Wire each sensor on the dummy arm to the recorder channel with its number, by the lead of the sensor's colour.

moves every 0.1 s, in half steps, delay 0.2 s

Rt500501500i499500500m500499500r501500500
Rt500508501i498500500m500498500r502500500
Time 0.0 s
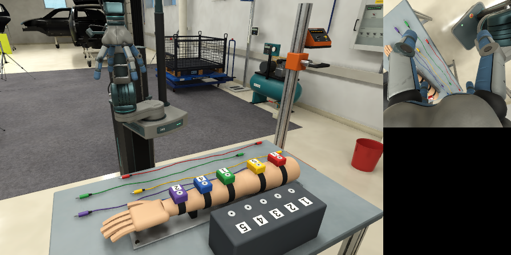C525 R435544469500600500573500568160t500407658i593500658m500593658r407500658e416516528

Rt500529507i481500506m500481506r519500506
Rt500534506
Rt500534504i481500505m500481505r519500505
Rt500533499i481500503m500481503r519500503
Rt500527496i481500502m500481502r519500502
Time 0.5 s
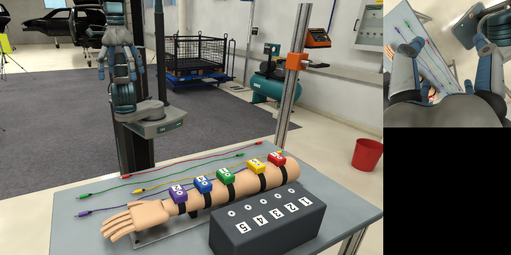C525 R435544469500600500573500568124t500436664i578500662m500578662r422500662e416516528

Rt500521495i481500502m500481502r519500502
Rt500512495i481500500m500481500r519500500
Ri482500499m500485499r519500499
Ri486500499m500489499r519500499
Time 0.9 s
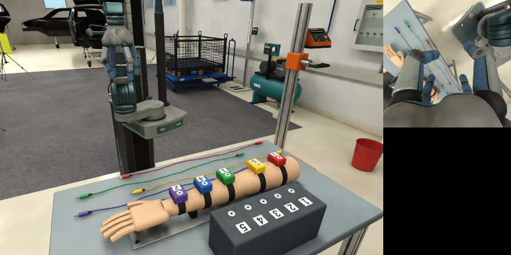C525 R435544469500600500573500568071t500468660i558500665m500558665r442500665e416516528

Ri489500498m500491498r519500497
Ri492500498m500493498r519500496
Ri494500498m500494498r518500495
Ri494500498m500494498r518500495 B501500498
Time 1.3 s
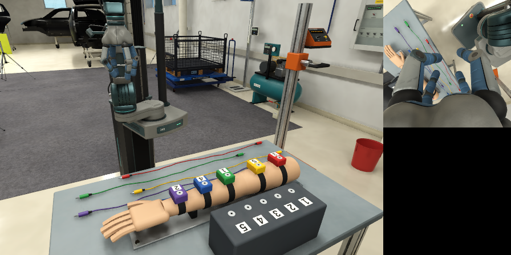C525 R435544469500600500573500568053t500471658i541500664m500544664r464500663e416516528

Ri494500497m500494497r517500493 B507500489
Ri495500497m500494497r517500492 B517500472
Ri495500497m500495497r516500492 B527499453
Ri495500497m500495497r516500491 B535498440
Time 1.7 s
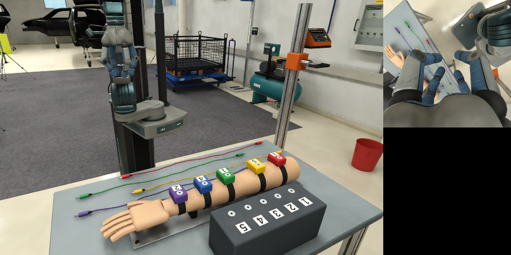C525 R434544468500600500574500567046t500471658i534500661m500537661r485500657e417516527

R498500498r515500490 B538498436
Rr515500489 B537498440
Rr514500489 B532498448
Rr513500488 B524499461
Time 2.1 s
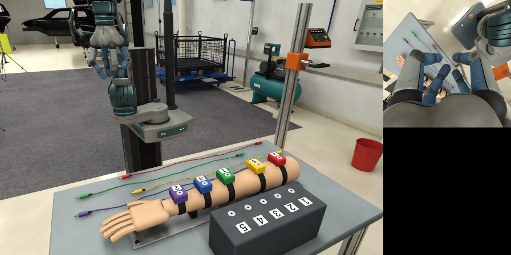C525 R426544458500600500585500553041t500471658i529500658m500531658r503500647e420516518

R500500502r512500487 B513499480
Rr509500489
Rr506500491
Rr503500493
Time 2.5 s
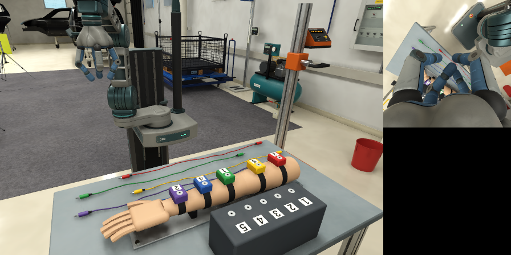C525 R421544452500600500590500544040t500471658i529500658m500531657r518500633e421516514

Rr502500494
R502500500r502500494
Rr502500494
Rr501500494
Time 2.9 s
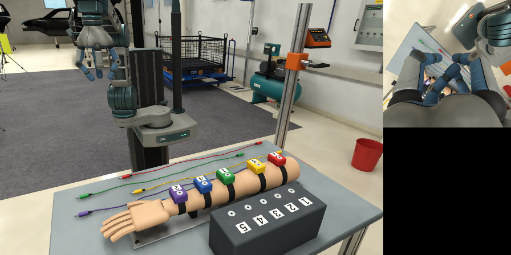C525 R421544453500600500590500544040t500471658i529500658m500531657r523500624e421516514

Rr501500494
Rr501500494
Rr501500494
R502500498r500500494 B500500500
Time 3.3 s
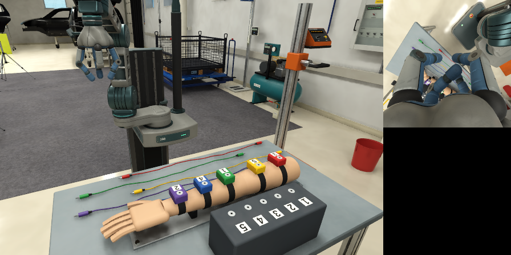C525 R422544453500600500590500544040t500471658i529500658m500531657r524500617e421516514

R508502490r500500494
R516504480r500500494
R525514466r500500494
R534524456r500500494
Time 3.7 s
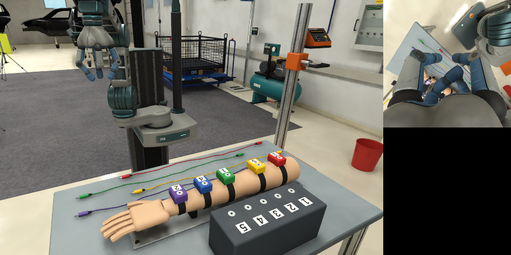C525 R423544451500600500590500544040t500471658i529500658m500531657r525500610e421516513

R542542446r500500494
R548558439r499500494
R551572434r499500494
R553582433
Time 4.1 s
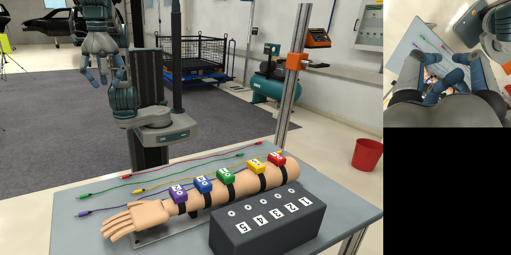C525 R430551441500600500590500544040t500471658i528500658m500531657r524500604e424516505

R552590436
R548594439
R547596441497496503500
R545596443495488507500
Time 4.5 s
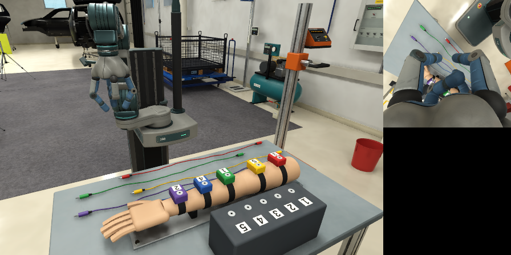C525 R441568428500600501590500544040t500471658i528500658m500531657r524500599e427516495

R542590450494474518500
R537582455492462528500
R533574462489454533500
R528568467487452535500
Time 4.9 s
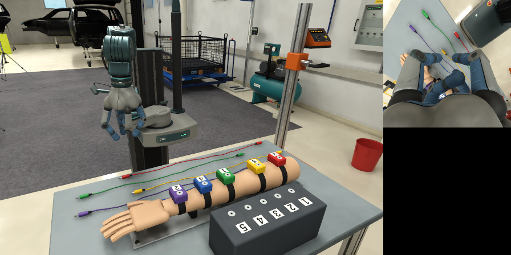C525 R450590415489599497581510558040t500471658i528500658m500531657r524500599e437518484

R524566470489452535500
R527566472489454535500
R527564472489454535500
R523562475489452535500
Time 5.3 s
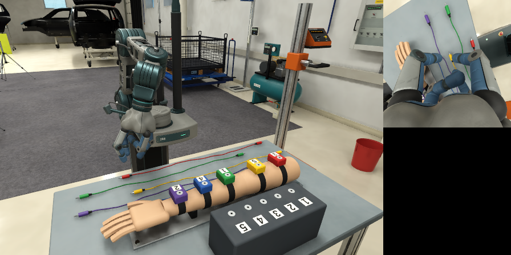C525 R455602409471595485556529577040t500471658i528500658m500531657r524500599e448520477

R521560475489452533500
R518558478491454533500
R516552480492458530500
R513544483491462526500
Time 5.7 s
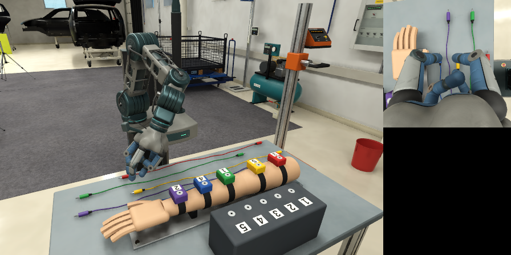C525 R459615403457584467519544588040t500471658i528500658m500531657r524500599e459524473

R510536488492470520500
R506530491495476515500
R504524491497484513500
R505520493498488509500
